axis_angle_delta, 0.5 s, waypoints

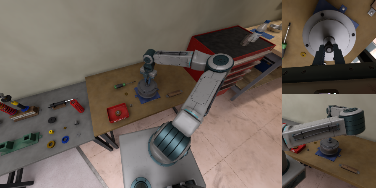R 529 -36 156, 0 1 -100, -70 -71 -1, 20. Base. Head -12 55. Camera -7 135 797, 55 -12 -82, -22 -98 0

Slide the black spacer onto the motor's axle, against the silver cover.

position: 0.0 -0.1 -0.8; rotation: 0.01 0.02 -1.00 13.4; gripper: 0.1
base: 0.0 0.0 0.0
head: 0.1 0.0
